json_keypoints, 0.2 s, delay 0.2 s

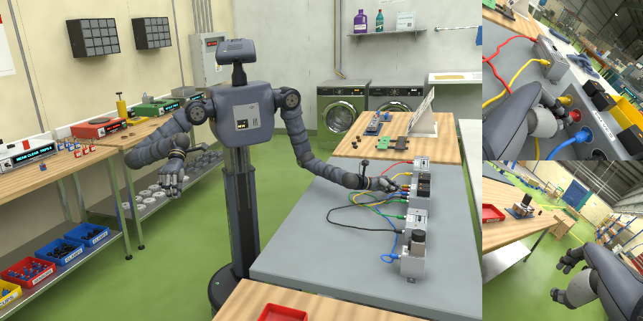R 486 -410 243, 32 -14 -94, 81 -47 35, 33, tips 15 23 125, 24 71 126, 6 71 125, -10 41 66, -21 39 60. L 467 562 52, 74 59 -33, 62 -78 0, 0, tips 11 -42 124, 22 -41 122, 6 -51 125, -10 -41 62, -21 -40 56. Base. Camera 1734 -536 778, -90 27 -33, 31 95 -8
{"right": {"points": [447.0, -393.3, 355.4, 464.6, -397.5, 233.9, 507.2, -422.1, 252.3], "thumb": [15.1, 23.0, 124.7], "index": [24.1, 70.6, 125.6], "middle": [6.1, 70.5, 125.2], "ring": [-9.7, 40.5, 65.9], "little": [-21.4, 39.4, 59.6]}, "left": {"points": [378.1, 491.8, 91.3, 473.2, 554.5, 52.1, 460.7, 570.1, 52.0], "thumb": [11.3, -42.2, 123.6], "index": [21.6, -41.4, 122.3], "middle": [5.6, -51.1, 125.5], "ring": [-9.9, -41.1, 61.5], "little": [-21.4, -39.7, 55.8]}, "base": [0.0, 0.0, 0.000]}

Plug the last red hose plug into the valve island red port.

{"right": {"points": [450.8, -388.9, 356.3, 467.9, -393.5, 234.7, 510.9, -418.2, 253.2], "thumb": [14.5, 22.6, 124.7], "middle": [6.1, 70.3, 125.1], "ring": [-9.7, 40.5, 66.0], "little": [-21.2, 39.4, 59.7]}, "left": {"points": [390.1, 507.4, 92.7, 485.8, 570.3, 55.4, 473.3, 586.1, 55.4], "thumb": [15.9, -52.0, 120.6], "index": [22.5, -42.4, 123.0], "middle": [5.8, -44.1, 122.5], "ring": [-9.9, -41.1, 62.4], "little": [-20.8, -39.6, 55.5]}, "base": [0.1, 0.0, 0.000]}
